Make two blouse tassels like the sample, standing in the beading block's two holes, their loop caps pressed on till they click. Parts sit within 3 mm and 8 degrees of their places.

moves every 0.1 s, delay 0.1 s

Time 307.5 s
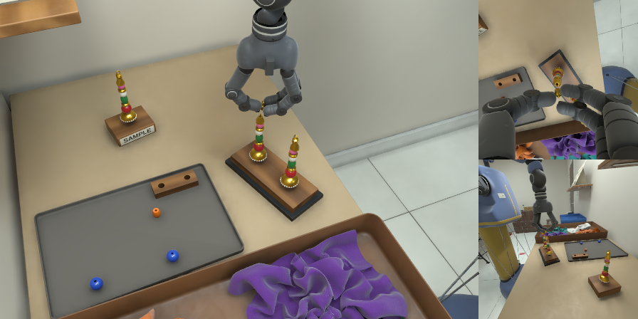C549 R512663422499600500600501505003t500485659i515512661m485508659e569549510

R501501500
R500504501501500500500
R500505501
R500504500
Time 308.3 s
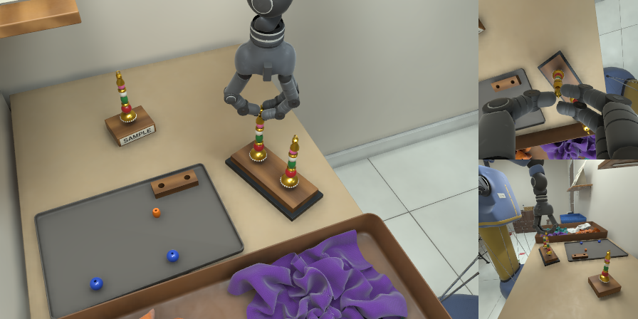C549 R512666423500600501600500505003t500485659i515512661m485508659e568551509

R501503499
R501502499
Re500499500
hold
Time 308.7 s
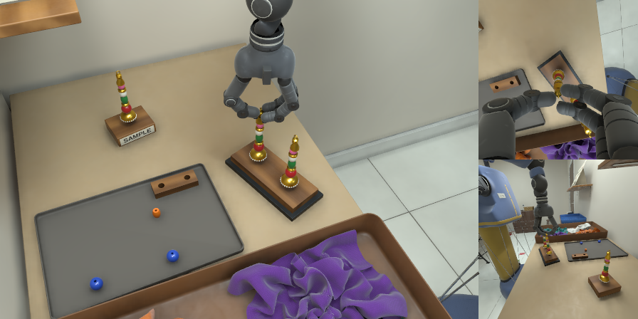C549 R512668423500600501600500505003t500485659i515512661m485508659e567551509

hold
hold
Rt500502499
Rt500501500i500499500
Rt500499500i500501500m500501500
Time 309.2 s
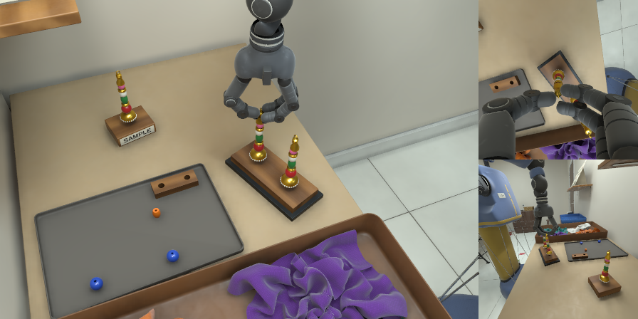C549 R512668423500600501600500505003t500485659i515512661m485508659e567551509

Rt500498500i500502500m500503500
Rt500496500i500504500m500504500
Rt500494500i500506500m500508500
Ri500506500m500509501
